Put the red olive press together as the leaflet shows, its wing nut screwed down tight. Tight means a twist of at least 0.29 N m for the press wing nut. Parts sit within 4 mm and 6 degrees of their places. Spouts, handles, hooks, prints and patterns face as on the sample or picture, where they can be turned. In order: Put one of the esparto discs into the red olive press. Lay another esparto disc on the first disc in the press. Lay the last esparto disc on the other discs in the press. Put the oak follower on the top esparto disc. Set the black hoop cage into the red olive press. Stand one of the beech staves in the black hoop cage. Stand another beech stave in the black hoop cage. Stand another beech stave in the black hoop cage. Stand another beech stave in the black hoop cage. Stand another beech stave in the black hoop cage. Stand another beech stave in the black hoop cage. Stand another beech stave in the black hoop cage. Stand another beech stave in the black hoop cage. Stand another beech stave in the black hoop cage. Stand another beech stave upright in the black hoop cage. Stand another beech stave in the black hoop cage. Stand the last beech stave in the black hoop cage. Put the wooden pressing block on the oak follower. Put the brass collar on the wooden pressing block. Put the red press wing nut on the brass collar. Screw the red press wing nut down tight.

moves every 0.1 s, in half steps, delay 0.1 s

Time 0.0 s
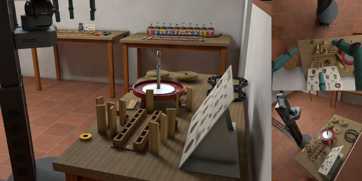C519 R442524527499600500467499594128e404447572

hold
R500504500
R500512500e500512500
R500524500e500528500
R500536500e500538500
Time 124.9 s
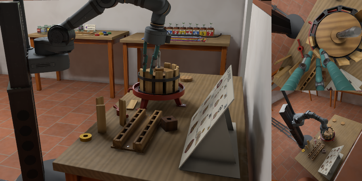C519 R514586582483598510554501584032e469503583

R500458500
R498472501500500500500
R500486500
hold
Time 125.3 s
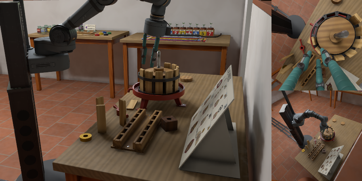C519 R515578582483598510554500584036e469500584

hold
hold
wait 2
R498502496
R495504487502502499500
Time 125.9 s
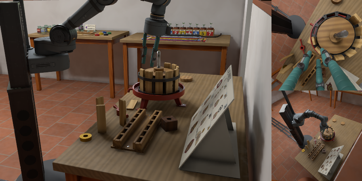C519 R515578582483598510554501584036e469500584

R489506474502504499500
R482510457502506499500e484490476
R473516444504508498500e480480472
R462520435505512496500e470474465
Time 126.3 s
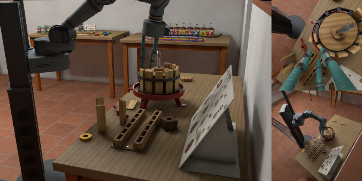C519 R512579576484598512556499583036e467499580

R453522428504514494500e461472462
R441524425504518494500e455472460
R432528429506522493500e450472462
R425528434505524491500e446470468
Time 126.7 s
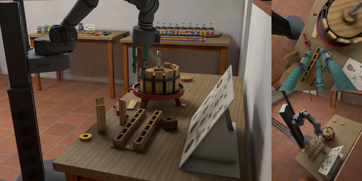C519 R502584561489598517565494576036e459493572

R420528442501526491500e442470474
R416528453499526492500e440472481
R412526461499528492500e443474487
R414524471500528494500e448478495
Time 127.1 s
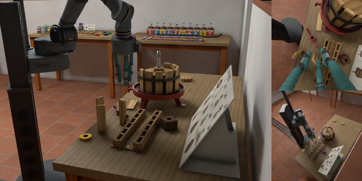C519 R484591548500598521578487562036e446487566

R421522481498526496500
R429520490497524497500
R438516496495522498500
R452512498496516500500
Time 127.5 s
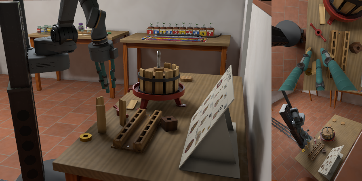C519 R467596544509598519588483544036e434483565

R468508500498510501500
R481506501499506503500
hold
R500500500
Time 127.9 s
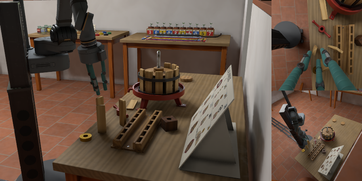C519 R459598544511598515592484536036e430481566

R502500499500500500500
R500500500
R498502501
R501514502
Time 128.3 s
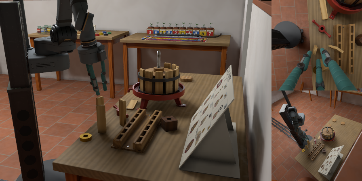C519 R459598544511598515592484536036e430481566

R502530504
R502542504
R502546504
R502538504
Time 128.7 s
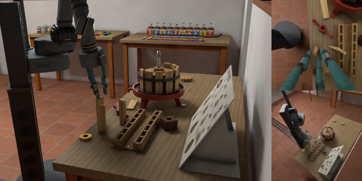C519 R459604544511598515592484536036e432483563

R501524502500502500500
hold
R500502500500500500500
R500500500
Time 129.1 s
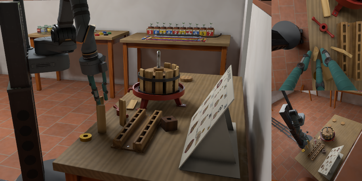C519 R459610545511598516592484535036e435486559

R500500500500500500472
hold
hold
hold
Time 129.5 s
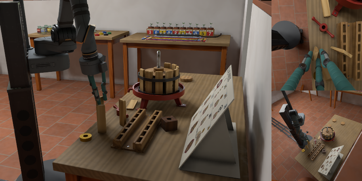C519 R459610545511598516592484535025e435486559

hold
hold
hold
hold
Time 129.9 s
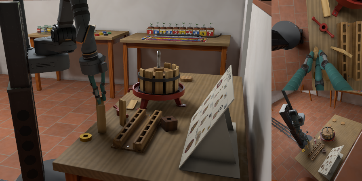C519 R459610545511598516592484535019e435486559

hold
hold
R504474505500498500500
R511446515500496500500
R526426541500488500500
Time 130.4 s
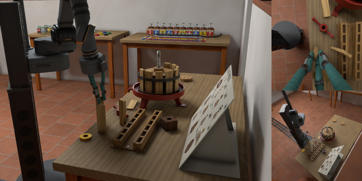C519 R459608545511598516592484536019e434485561

R544420564500482500500
R556424578501478502500
R560430588501474502500
R562436593500474500500
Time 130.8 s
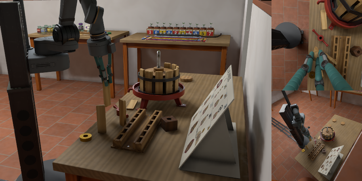C519 R468591557509598516587484547019e432478578

R565438594502474499500
R565442594503472501500
R567444594503472501500
R569448595502472499500
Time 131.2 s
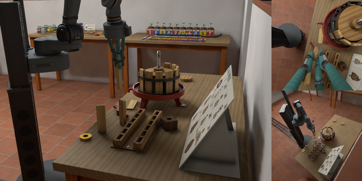C519 R481577577505598517576485563019e434475593

R571452594502472499500
R569464584502476499500
R566476570504478498500
R551490550504484498500
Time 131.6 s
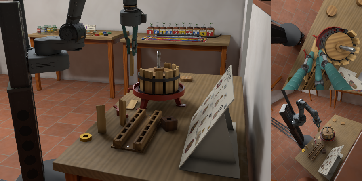C519 R496567597501598518562486577019e442476601

R534500529501490497500
R516500513501494497500
hold
R502500499
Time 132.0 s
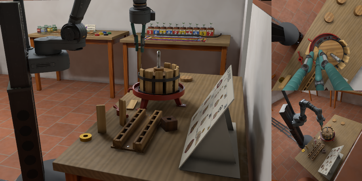C519 R505566604500598519554484583019e449478603

hold
R500502500
R500512500
R500522500500502500500
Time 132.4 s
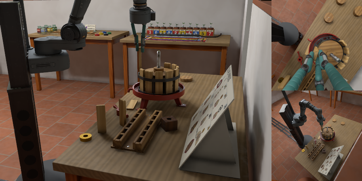C519 R505566604500598519554484583019e449479603

R500532500
R500542500
R500562500
R500578500
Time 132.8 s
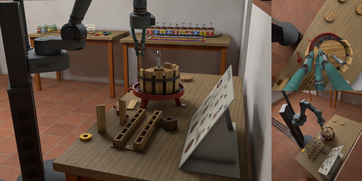C519 R505573605500598519555484582019e451479603

R500568500
R499548498
R499536498
R500528500
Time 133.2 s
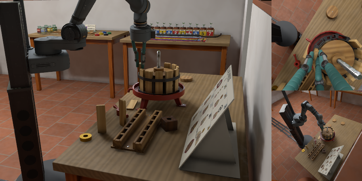C519 R504587605500598519555484582019e456482602

R500516500
hold
hold
R500502500498500501500
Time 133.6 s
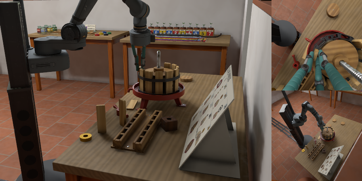C519 R504591605500598519555484582019e458483602

hold
hold
R499502498500500500510
R499502498500500500509
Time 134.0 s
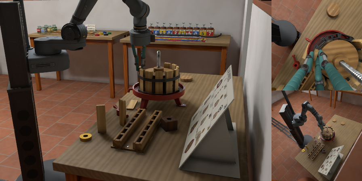C519 R504591605500598519555484582019e458483602

hold
R502498499
R502494499
R501476497
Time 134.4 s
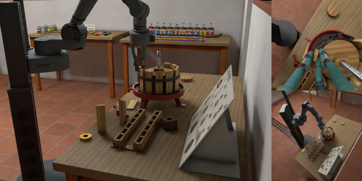C519 R504591605500598519555484582028e458483602

R497458493501504502500
R481456480507522506500
R464470465514542512500
R456498457518554517500
